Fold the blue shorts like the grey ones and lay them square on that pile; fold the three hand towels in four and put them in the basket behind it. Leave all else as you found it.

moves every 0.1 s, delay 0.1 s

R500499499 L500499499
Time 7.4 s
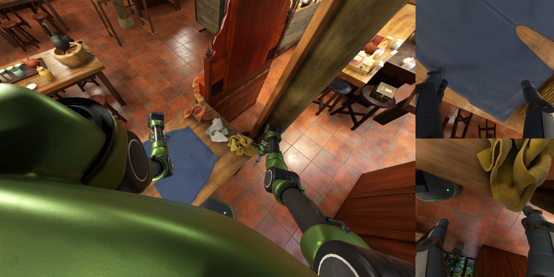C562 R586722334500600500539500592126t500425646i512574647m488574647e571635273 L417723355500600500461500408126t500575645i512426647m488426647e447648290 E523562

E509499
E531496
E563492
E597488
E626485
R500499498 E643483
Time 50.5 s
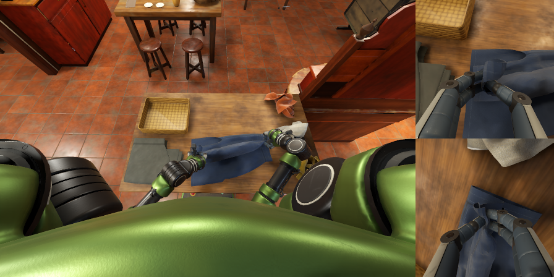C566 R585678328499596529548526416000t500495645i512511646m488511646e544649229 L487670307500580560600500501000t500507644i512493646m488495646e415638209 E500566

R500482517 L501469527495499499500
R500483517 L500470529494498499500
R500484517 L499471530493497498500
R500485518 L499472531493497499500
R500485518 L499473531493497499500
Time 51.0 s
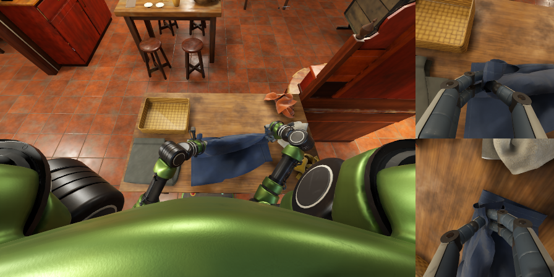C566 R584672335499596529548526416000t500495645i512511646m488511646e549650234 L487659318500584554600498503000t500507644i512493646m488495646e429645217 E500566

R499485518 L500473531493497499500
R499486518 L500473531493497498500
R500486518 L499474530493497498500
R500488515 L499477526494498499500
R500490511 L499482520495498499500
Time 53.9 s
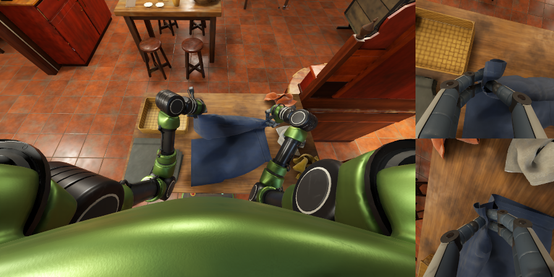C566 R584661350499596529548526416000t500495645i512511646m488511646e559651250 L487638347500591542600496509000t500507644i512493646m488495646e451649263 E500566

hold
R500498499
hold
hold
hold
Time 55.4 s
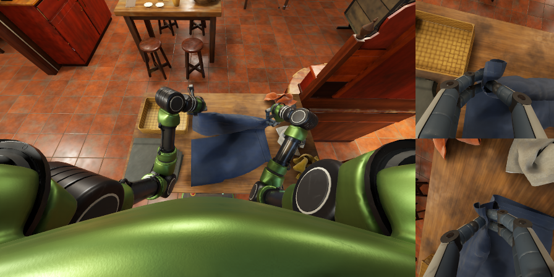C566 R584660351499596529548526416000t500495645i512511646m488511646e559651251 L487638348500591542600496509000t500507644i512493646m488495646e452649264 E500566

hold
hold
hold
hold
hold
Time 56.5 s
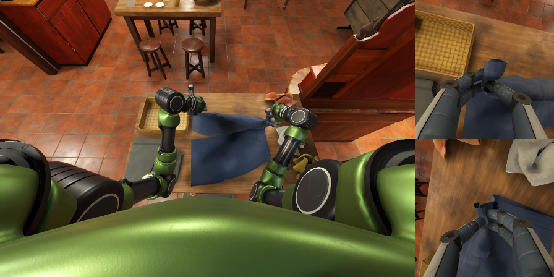C566 R584660350499596529548526416000t500495645i512511646m488511646e559651250 L487638348500591542600496509000t500507644i512493646m488495646e452649264 E500566

R500502491 L498508477498500500500
R500503488 L498511471497500500500
R500504486 L498513467496500500500
R499506485 L498516466
R499508484 L498518467498501500500
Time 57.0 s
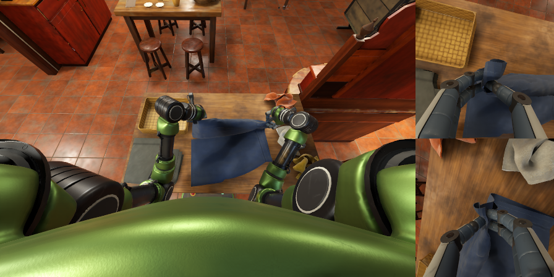C566 R584662347499596529548526416000t500495645i512511646m488511646e557651248 L487642338500592539600497509000t500507644i512493646m488495646e450650257 E500566

R499509484500500499500 L499520467499503501500
R499510483 L499521468500504501500
R499510483 L499522468501504502500
R499511483 L499523469502504502500
R499512483 L499524470
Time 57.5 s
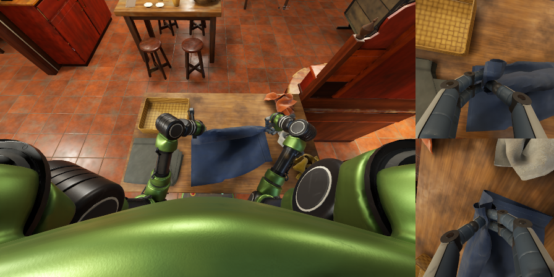C566 R584666340500596529548526416000t500495645i512511646m488511646e553651240 L487652324499592539600499505000t500507644i512493646m488495646e442651237 E500566

R499513483 L499524471502503501500
R499513483 L499525471502503501500
R499513483 L499525471504503501500
R500514483 L499526471506501500500
R500515483 L499526471508501500500
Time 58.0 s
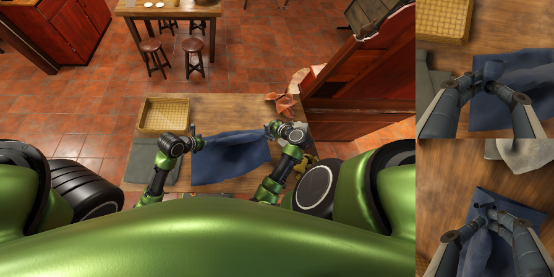C566 R584671334500596529548526416000t500495645i512511646m488511646e549650234 L487661314499591542600500501000t500507644i512493646m488495646e435648223 E500566

R499516484 L499527471508500500500
R499516484 L499527472509500500500
R500517485 L499528472509500500500
R500518486 L499528473510500500500
R500519486 L499529473510500500500
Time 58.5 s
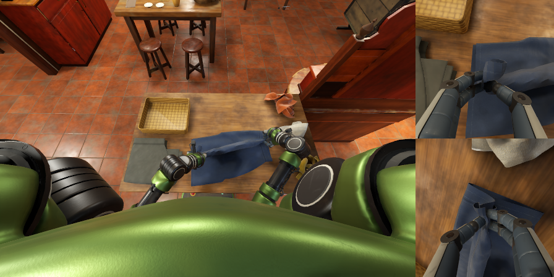C566 R583678328500596529548526416000t500495645i512511646m488511646e544649229 L487672303499585553600500501000t500507644i512493646m488495646e417639209 E500566

R501519487 L499530474511500500500
R501520488 L499530475511500500500
R501517490 L500525479510501500500
R500514493 L501519483508501499500
R501508496 L501512490
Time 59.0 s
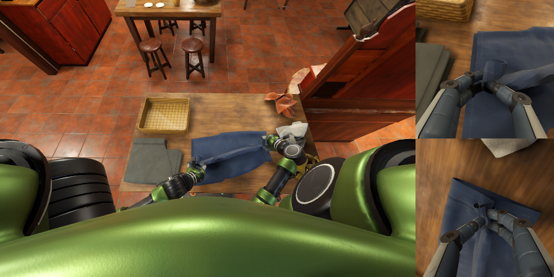C566 R584686323500596529548526416000t500495645i512511646m488511646e540647225 L486684294499576565600500501000t500507644i512493646m488495646e395631216 E500566

R501504498
hold
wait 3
Rt500526482i500479490m500480490 Lt500474484i500521489m500519490
Rt500502495i500499498m500500498 Lt500497496i500499497m500497498
Rt500473501i500523501m500523501 Lt500526502i500474501m500473502
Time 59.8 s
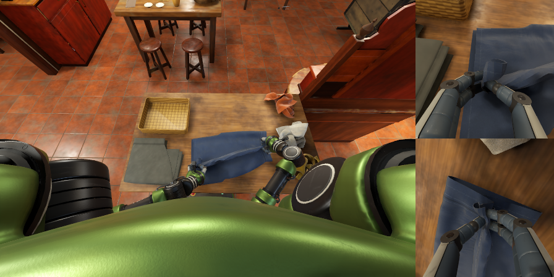C566 R584688322500596529548526416000t500495645i512511646m488511646e539647224 L487686292500574567600499501000t500507644i512493646m488495646e391630222 E500566

Rt500463501i500530501m500531501 Lt500537502i500465501m500469502
Rt500459500i500534500m500533500 Lt500540501i500465501m500464501
Rt500478500i500519500m500519500 Lt500522499i500480499m500478499
Rt500492500i500508500m500507500 Lt500507499i500492499m500489499
Rt500501500i500501500 Lt500499500i500499500
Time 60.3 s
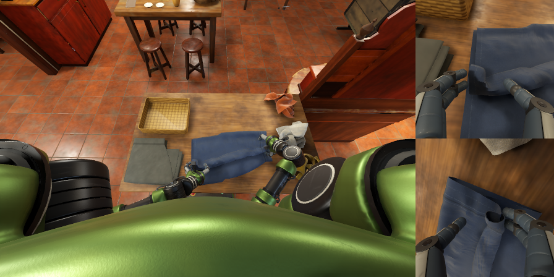C566 R584688322500596529548526416072t500454645i512543647m488543646e539647224 L486686292500575567600500501071t500546645i512457647m488458647e391630222 E500566

hold
Rt500501500
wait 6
R500500498 L500499498499500500500
R500499496499500500500 L500499496497500500500
R501498492497500500500 L500498493493500501500
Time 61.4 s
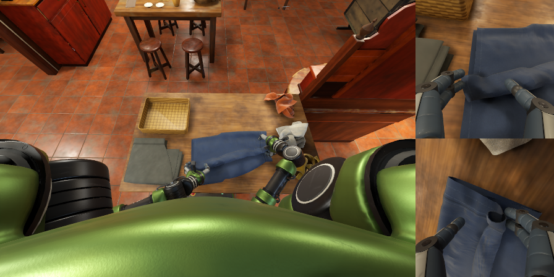C566 R584688322500596529548525416070t500456646i512543647m488543647e539647224 L486686292500575566600500501070t500544645i512457647m488457647e391630222 E500566

R501497489495500500500 L500497491490500501500
R501497486493500500500 L501496489487500500500
R501497485492500501500 L501496487486500500500
R501496484492500501500 L501495487485500500500
R501496485492500500500 L500495487485500500500
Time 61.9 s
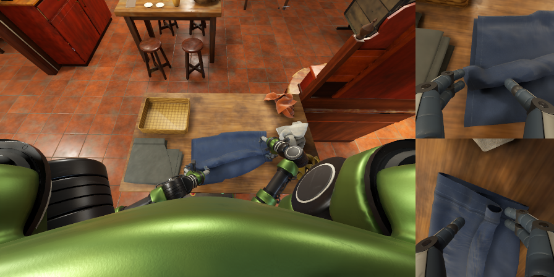C566 R584686316500598520548518414070t500456646i512543647m488543647e539647224 L486685287499585552600500501070t500544645i512457647m488457647e394630217 E500566

R500495484493500500500 L500495487485500500500
R500494484493500500500 L501494487485500500500
R500492483493500500500 L501493487485501500500
R501492483492500500500 L501492487485502500500
R501491482492500500500 L500492487485502500500
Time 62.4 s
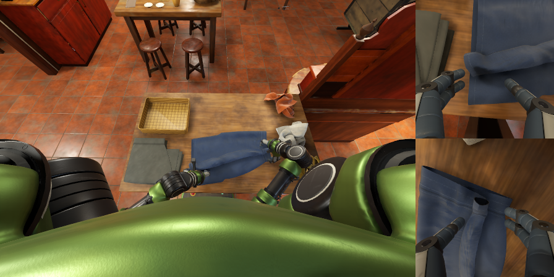C566 R584684310500599512548510413070t500456646i512543647m488543647e538647224 L487683282499594535600500501070t500544645i512457647m488457647e399632212 E500566

R501491482492500500500 L501492487485502501500
R500490484493500500500 L501492489486502501500
R500492487494500500500 L501494491489502501500
R500494491 L500495494492501500500
L500497496
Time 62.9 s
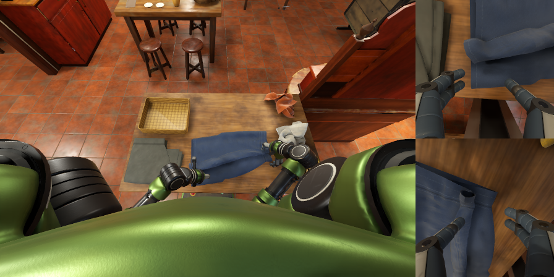C566 R584681304500600502548501412070t500456646i512543647m488543647e538647225 L487680277499599517600501498070t500544645i512457647m488457647e408635208 E500566

hold
R500500499
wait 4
R501500500 L500501500
hold
hold
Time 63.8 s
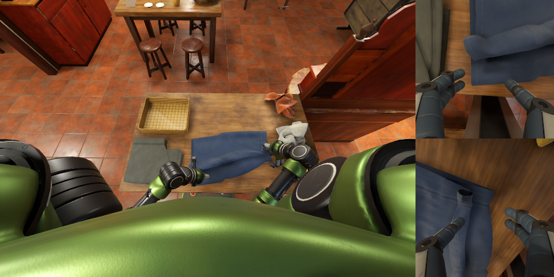C566 R584680303500600501548501412070t500456646i512543647m488543647e538647225 L487680276500599514600501498070t500544645i512457647m488457647e409636208 E500566

hold
R498499505500497500500 L502499506499500500500
R495497509499494500500 L504499512497499500500
R491494516499489500500 L507497522496499500500
R488492521499486500500 L509496529494498500500
R486492525500483500500 L510496535494498500500
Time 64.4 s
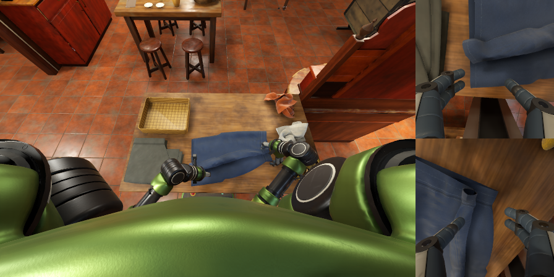C566 R583680305500600500553500415070t500456646i512543647m488543647e541648226 L488680279500599512600501498070t500544645i512457647m488457647e415638209 E500566

R485491527500482500500 L510496536493498500500
R484492527500481501500 L510497536493498500500
R484494527500481501500 L509497536493499500500
R486498525500480501500 L508499534495499500500
R487501523500480500500 L507501531
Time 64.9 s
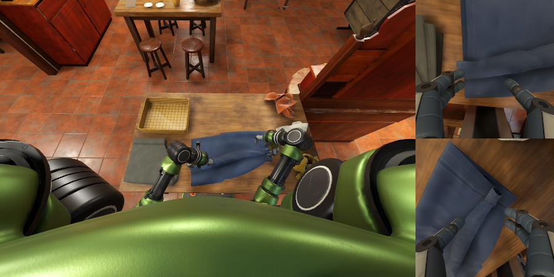C566 R577676316500600499572499431070t500456646i512543647m488543647e549650234 L491678293500600502600500501070t500544645i512457647m488457647e431647221 E500566

R488504522500479500500 L506504527
R488507520500480500500 L505506525
R489509519500480501500 L504507523
R490510518501480501500 L503508522
R491512516501480500500 L503510520
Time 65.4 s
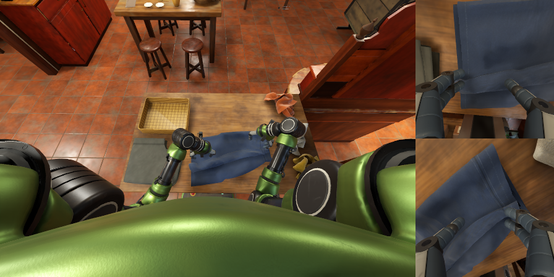C566 R572678325500600499589499455070t500456646i512543647m488543647e555651243 L494680305499600500600501501070t500544645i512457647m488457647e439650232 E500566

R492515514501481500500 L503513517
R494522510500485500500 L502519512
R496527507500488500500 L501524508
R498527503500492500500 L500525504
R499523500500494500500 L499521501
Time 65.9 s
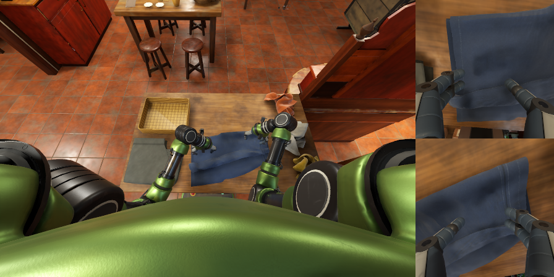C566 R569686331500600499598500478070t500456646i512543647m488543647e557651248 L495686312499600499600501501070t500544645i512457647m488457647e442651236 E500566

R499514499 L499513499
hold
hold
hold
L500500499
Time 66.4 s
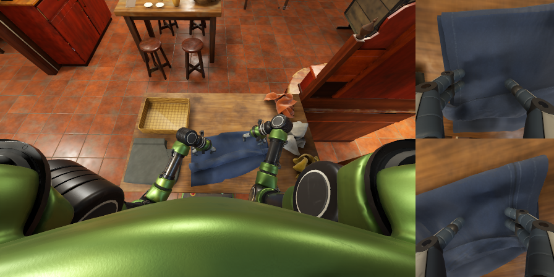C566 R568692331500600499599500483070t500456646i512543647m488543647e557651248 L495692312499600500600501501070t500544645i512457647m488457647e441651235 E500566

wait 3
R500499499 L500499499
hold
hold
R500499496 L499499496
R500499493 L499499492
R499499489 L499499486
R499499486 L499499482
R500499483 L499499479
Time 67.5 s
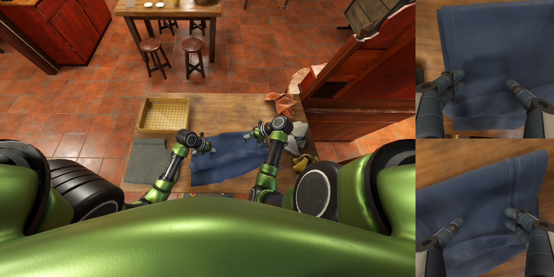C566 R568692328500600499599500483070t500456646i512543647m488543647e556651246 L495692309499600500600501501070t500544645i512457647m488457647e440650233 E500566

R500499482 L499500479500501500500
R500499482500499500500 L499500478
R500499483 L499500479
R500500483 L499500478
R500499483 L499499479500501499500
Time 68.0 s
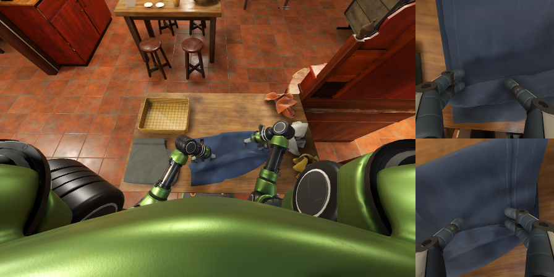C566 R569692322500600500599500484070t500456646i512543647m488543647e554651241 L495692302499600500600501500070t500544645i512457647m488457647e436649228 E500566

R500499482 L499499478
R500499482 L499499478
R500500482 L499500478
R500500483 L499500478
R500500483501500500500 L499500479
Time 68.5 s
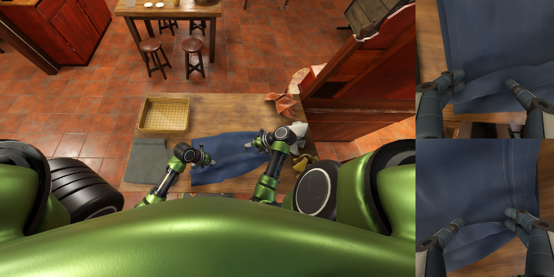C566 R569692315500600500599500484070t500456646i512543647m488543647e552651236 L494692293500600500600500500070t500545646i512457647m488457647e431647222 E500566

R500499483 L499500479500501500500
R500499483 L499500479t500499500
R499499483 L500499479
R500500483 L500499479
R500500482 L499500479
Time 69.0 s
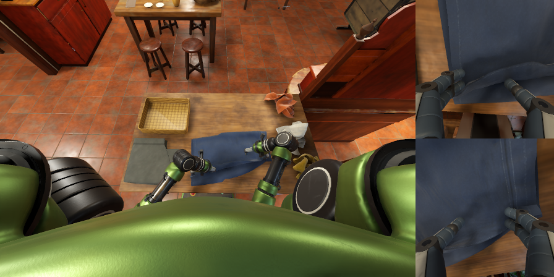C566 R569692308500600501599500484070t500456646i512543647m488543647e548649229 L494692284500600500600500499070t500544646i512457647m488457647e423644217 E500566

R500500483 L499500479
R500499483 L499500479500501500500
R500500486 L500499482
R500499489 L500499486
R500500493 L500499491
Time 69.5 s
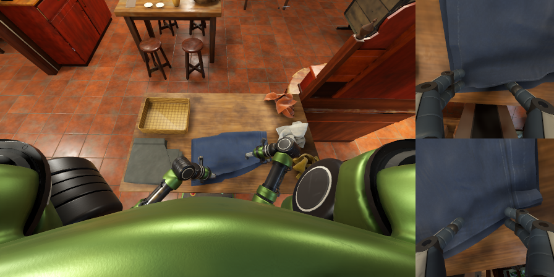C566 R569692302500600501599500484070t500456646i512543647m488543647e545648225 L494692277500600500600500498070t500544646i512457647m488457647e417642215 E500566

hold
hold
L500500500
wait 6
R500499500 L500499500
R500495500e500495501 L500495500e500495499
R500489500e500489500 L500489500e500489499
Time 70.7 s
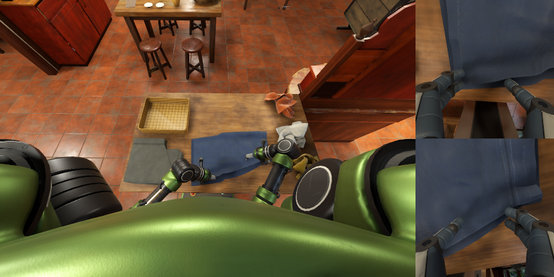C566 R569692301500600500599500484070t500456646i512543647m488543647e544648224 L494692275500600500600500498070t500544646i512457647m488457647e415641215 E500566

R500482500e500481500 L500482499e500481499
R500476499e500476500 L500476499e500476499
R500470499e500474501 L500470499e500473500
R500468499e500473501 L500467500e500473500
R500468500e501473501 L500468500e500473500
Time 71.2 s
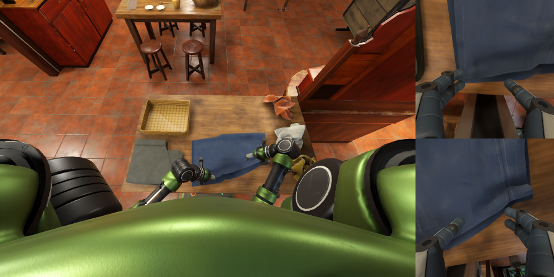C566 R569691301500600500599500484070t500456646i512543647m488543647e544648224 L494691275500600500600500498070t500544646i512457647m488457647e415641215 E500566

R500470500e501473501 L500470500e500473500
R500473500e500473501 L500473499e500473500
R500473500e500473500 L500473499e500473500
R500473499e500473500 L500473499e500473500
R500473499e500473500 L500473500e500473499
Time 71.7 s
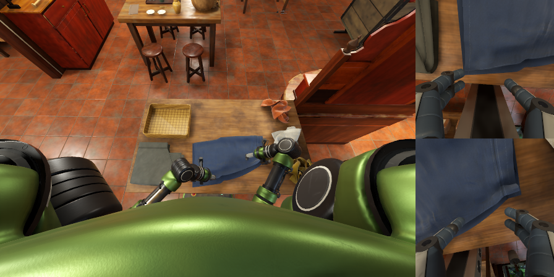C566 R569690301500600500599500484070t500456646i512543647m488543647e544647224 L494690275500600500600500498070t500544646i512457647m488457647e415640215 E500566

R500473499e500473500 L500473500e500473500
R500474500e500473500 L500474500e500473499
R500473500e500473501 L500473500e500473500
R500473500e500473501 L500473499e500473500
R500473500e500473500 L500473499e500473500
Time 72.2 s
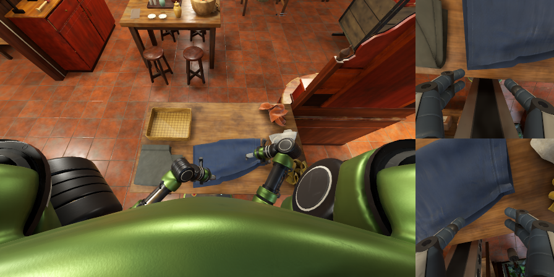C566 R569690301500600500599500484070t500456646i512543647m488543647e544647224 L494690275500600500600500498070t500544646i512457647m488457647e416640215 E500566

R500474499e500473500 L500474499e500473500
R500474499e500473500 L500474500e500473500
R500473499e500473500 L500473500e500473500
R500472500e500473501 L500472500e500473500
R500473500e500473501 L500473500e500473500
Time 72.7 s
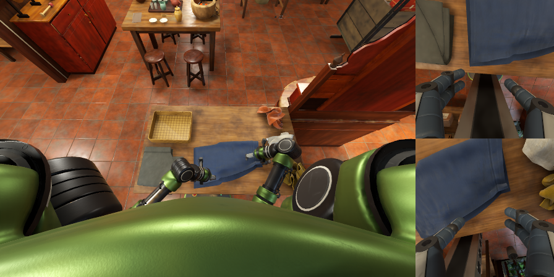C566 R569690301500600500599500484070t500456646i512543647m488543647e544647224 L494690275500600500600500498070t500544646i512457647m488457647e416640215 E500566

R500476500e500473500 L500477499e500473499
R500482499e500475499 L500482499e500475499
R500489499e500483499 L500489499e500483499
hold
hold
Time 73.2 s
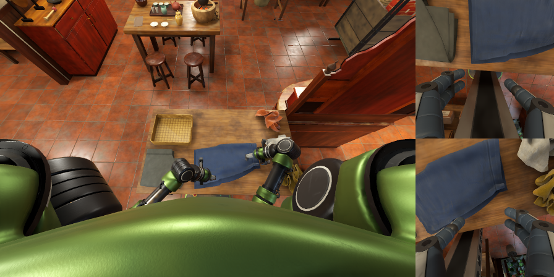C566 R569692301500600500599500484070t500456646i512543647m488543647e544648224 L494691275500600500600500498070t500544646i512457647m488457647e415641215 E500566

hold
R495502501 L502502507
R489507502500499500500 L504506516
R480513503500498500500 L508511528
R473517503 L510514536500499500500
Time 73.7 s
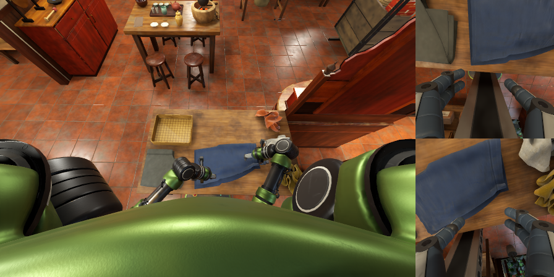C566 R567693301500600500599500485070t500456646i512543647m488543647e544648223 L495693278500600500600500498070t500544646i512457647m488457647e417642215 E500566

R469519504500498500500 L512517542
R467520504500497501500 L512518545
R467521504500497501500 L512518545500499500500
R467521504500497501500 L512518545
R468522503 L513519544
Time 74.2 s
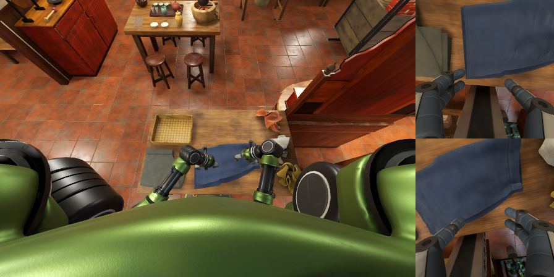C566 R554701303500600500599500488070t500456646i512543647m488543647e548647219 L499700295500600499600500499070t500544646i512457647m488457647e431648224 E500566

R468522502501497500500 L514519544501499500500
R469522500 L515520542501498500500
R470523498501497501500 L517520541
R472523496500497501500 L519522540
R474524493500496501500 L521523538
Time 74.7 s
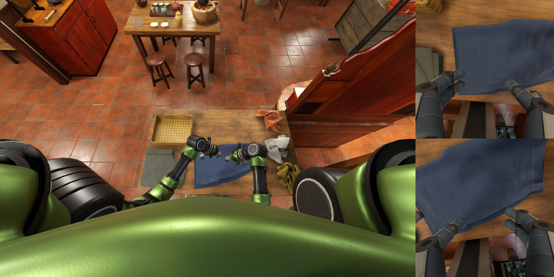C566 R540712303500600500600500492070t500456646i512543647m488543647e555647216 L506710315500600500600500501070t500544646i512457647m488457647e444651241 E500566

R477525490500495500500 L523524536501499499500
R479526487500495500500 L525525533
R481527485500495501500 L527526531501498500500
R482528483501495501500 L528527529
R484529483501495501500 L528529527
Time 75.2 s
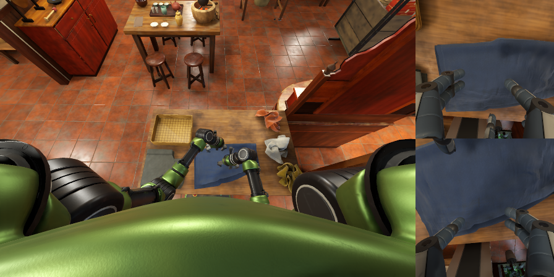C566 R531723299500600500600500499070t500456646i512543647m488543647e560646216 L517721329500600500600500503070t500544646i512457647m488457647e453650257 E500566

R485531483501495500500 L526532525500499500500
R488533485 L521537520
R491535487500498499500 L515540514500499500500
R495532491 L508537507501500501500
R497525494500500499500 L504530502
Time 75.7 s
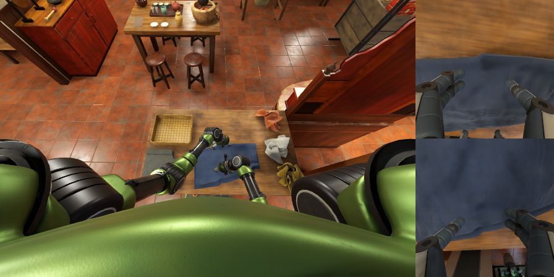C566 R527735293501600500600499504070t500456646i512543647m488543647e563646216 L525734337499600499600501504070t500544646i512457647m488457647e462647269 E500566

R498515497 L501519500
R499507498
L499502499
hold
hold
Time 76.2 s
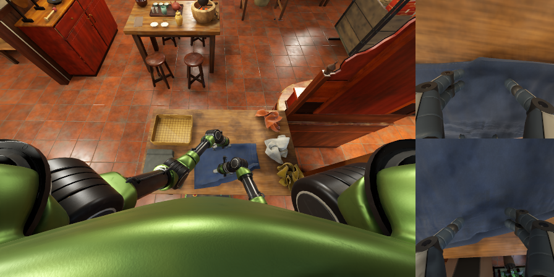C566 R527741292501600500600499504070t500456646i512543647m488543647e563647218 L525741337499600500600501503070t500544646i512457647m488457647e465645273 E500566

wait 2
R499502499 L500501500
R499504499 L500504499
R499506499 L500506499
R500506499 L499506499
R500506499 L499506499
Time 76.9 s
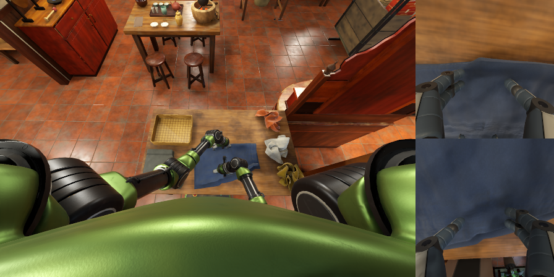C566 R527742292501600500600499504070t500456646i512543647m488543647e563647218 L525742337499600500600501503070t500544646i512457647m488457647e466644274 E500566

R499506499 L499506499
R499506499 L499506499499499500500
R499506499 L499506499
R499506499 L499506499
R499506499 L499506499
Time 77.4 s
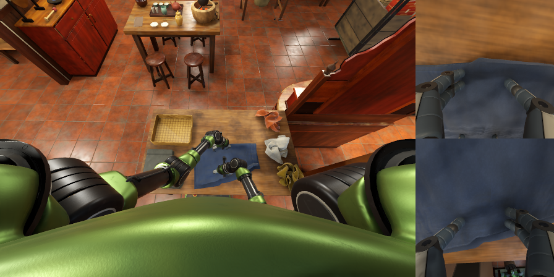C566 R527745292501600500600499504070t500456646i512543647m488543647e563647220 L525745337499600500600501504070t500544646i512457647m488457647e467643276 E500566

R499507499 L499507499
R500499499 L499499499t500501500
hold
hold
Rm500499500
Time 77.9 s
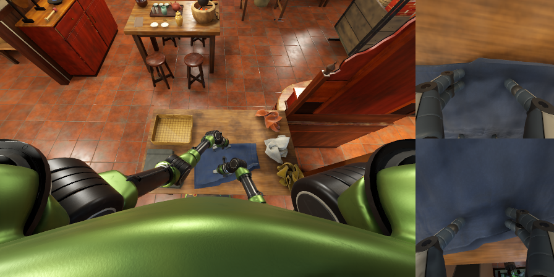C566 R527745293501600500600499504070t500456646i512543646m488543647e563648220 L525745338499600499600501504070t500544645i512457647m488457646e467643277 E500566

hold
hold
Lm500501500
R500501499 L499502499
R500502499
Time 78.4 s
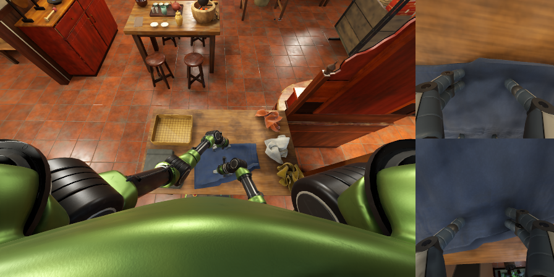C566 R527745292501600500600499504070t500456646i512543646m488543647e563647220 L525745338499600499600501504070t500544645i512457647m488457646e467643277 E500566

L499502499
R499502499500500499500
Li500499500
L500502499
R500502499
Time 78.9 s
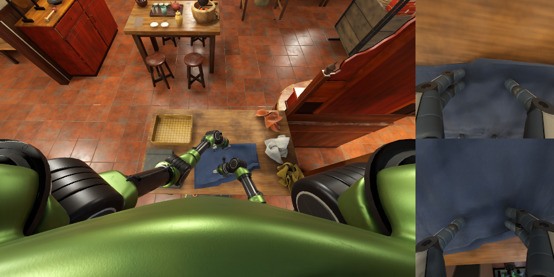C566 R526745293502600500600498504070t500456646i512543646m488543647e563648220 L525745338499600499600501504070t500544645i512457647m488457646e467643277 E500566

Rm500499500
L499502499m500500501
Lt500501501
Ri500499501
Rt500504500i500495500m500495500 Lt500496501i500504500m500504500
Rt500505500 Lt500495500i500505500m500505500
hold
R500503499t500505500i500495500m500495500 Lt500495500i500505500m500505500
Rt500505500i500495500m500495500 Lt500495500i500505500m500505500
R500502499t500505500i500495500m500495500 Lt500495500i500505500m500505500
Rt500505500i500495500m500495500 Lt500495500i500505500m500505500
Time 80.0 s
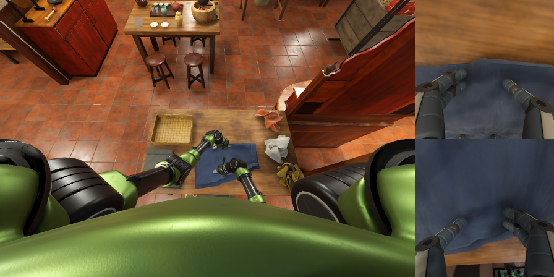C566 R526745293502600500600498504062t500460645i512539646m488539646e563648221 L525745338499600499600501504061t500540646i512461647m488461647e468643277 E500566

Rt500505500i500495500m500495500 Lt500495500i500505500m500505500
Rt500505500i500495500m500495500 Lt500495500i500505500m500505500
R500503499t500505500i500495500m500495500 Lt500495500i500505500m500505500
Rt500505500i500495500m500495500 Lt500495500i500505500m500505500
Rt500505500i500495500m500495500 Lt500495500i500505500m500505500
R500502498t500505500i500495500m500495500 Lt500494500i500505500m500505500
Rt500505500i500501500m500495500 Li500505500m500505500
